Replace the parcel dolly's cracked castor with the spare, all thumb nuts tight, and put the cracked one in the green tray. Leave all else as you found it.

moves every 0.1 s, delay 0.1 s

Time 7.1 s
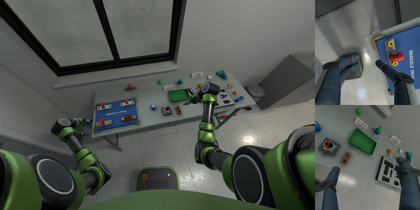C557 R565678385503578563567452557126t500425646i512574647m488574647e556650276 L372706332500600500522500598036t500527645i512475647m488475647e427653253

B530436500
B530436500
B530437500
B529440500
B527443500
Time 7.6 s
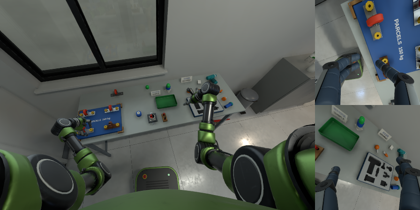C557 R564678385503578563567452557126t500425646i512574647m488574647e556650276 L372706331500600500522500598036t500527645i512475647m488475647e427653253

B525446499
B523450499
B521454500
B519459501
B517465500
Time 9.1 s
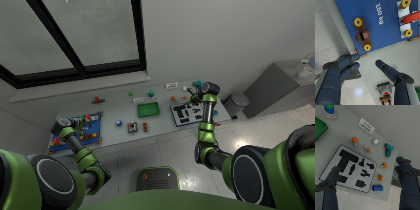C556 R565678385503578563567452557126t500425646i512574647m488574647e560650278 L372706332500600500522500598036t500527645i512475647m488475647e431653255

hold
hold
hold
hold
hold
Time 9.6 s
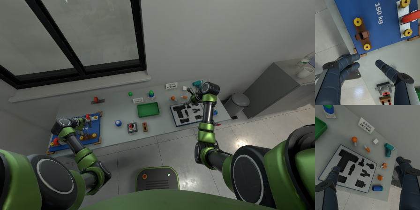C557 R565678385503578563567452557126t500425646i512574647m488574647e560650278 L372706331500600500522500598036t500527645i512475647m488475647e431653255

hold
L501501499
L500511499
L498523499
L496538500
L495549500
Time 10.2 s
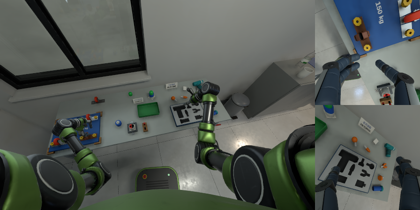C557 R564678385503578563567452557126t500425646i512574647m488574647e560650278 L372709331500600500522500598036t500527645i512475647m488475647e431653255

L496553499
L497551499
L498541499
L500531499
L500518499
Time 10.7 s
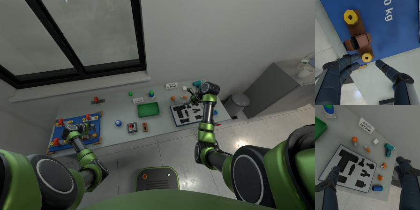C557 R565678385503578563567452557126t500425646i512574647m488574647e560650278 L370730332500600499522501598036t500527645i512475647m488475647e427652258

hold
hold
hold
hold
Lt500496500i500505500m500505500
hold
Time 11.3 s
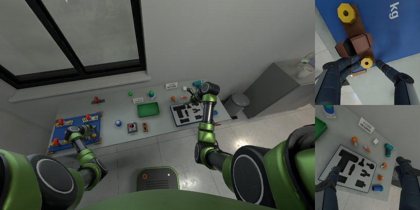C557 R565678385503578563567452557126t500425646i512574647m488574647e560650278 L370735332500600500522500598036t500527645i512475647m488475647e426652259

Lt500496500i500505500m500505500
Lt500496500i500505500m500505500
Lt500496500i500505500m500505500
Lt500496500i500505500m500505500
Lt500496501i500501500m500501500
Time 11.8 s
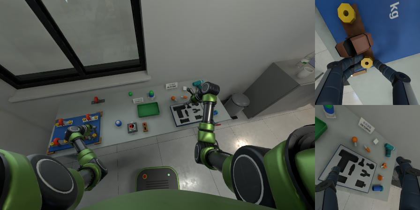C557 R565678385503578563567452557126t500425646i512574647m488574647e560650278 L370735332500600500522500598022t500521645i512482647m488482647e426652259

Lt500498500
Lt500490496i500510497m500510497
Lt500479489i500520492m500520492
Lt500471484i500526488m500526488
Lt500473485
L500498499501496500500
L500498499501489500500t500473486
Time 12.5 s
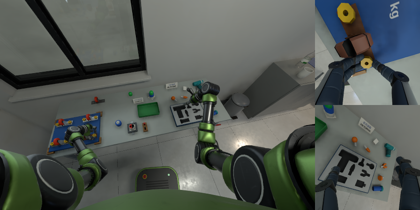C557 R565678385503578563567452557126t500425646i512574647m488574647e560650278 L370735332500600499522501598015t500517644i512484646m488484646e426652259

L500498499501482500500
L500498499501479500500
L500498499501477500500
L500498499501476500500
L500498499500476500500
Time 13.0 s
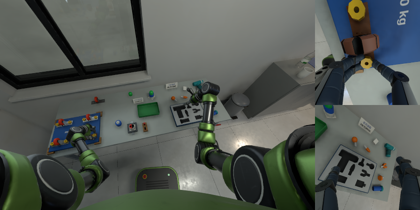C557 R565678385503578563567452557126t500425646i512574647m488574647e560650278 L370735331500600500500500600015t500517644i512485646m488484646e429653257

L500498499500476500500
L500498499500476501500
L500498499500476501500
L500498499501476500500
L500498499501477500500
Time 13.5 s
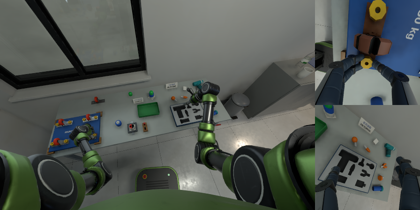C557 R565678385503578563567452557126t500425646i512574647m488574647e560650278 L370735331500600499466501594015t500517644i512485646m488484646e432653255

L500498499501481500500
hold
hold
L500498499500498501500
hold
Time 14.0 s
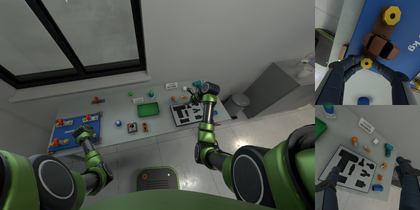C557 R565678385503578563567452557126t500425646i512574647m488574647e560650278 L369735331500600500446500584015t500517644i512485646m488484646e433654254

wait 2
Lt500479490i500519492m500519492
Lt500493497i500507498m500507498
Lt500501500i500499500m500499500
Lt500502500i500498500m500498500
L500499499t500502500i500497500m500497500
Lt500503500i500496500m500497500
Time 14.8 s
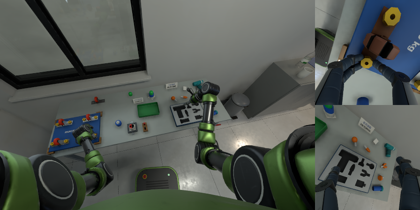C557 R565678385503578563567452557126t500425646i512574647m488574647e560650278 L369734332499600500445500584021t500519644i512482647m488481647e434654254

Lt500508500i500491499m500492499
Lt500506501m500492500
Li500495500m500495500
Li500499500
L501500499500501500500t500501500
L502500498500505500500
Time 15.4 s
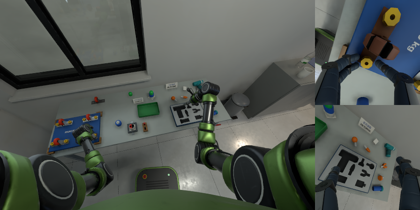C557 R565678385503578563567452557126t500425646i512574647m488574647e560650278 L369735332499600500445500583036t500526645i512473646m488474647e434654254

L502500497500510500500
L502500495500516499500
L502499494500520499500
L501499494500523500500
L500499494501522500500
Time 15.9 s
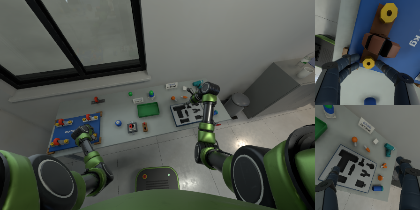C557 R565678385503578563567452557126t500425646i512574647m488574647e560650278 L370735330500600500459500591036t500527645i512474646m488474647e433654254

L495500491501516500500
L491500487
L490500482t500498500
L493499477
L502499475t500495500
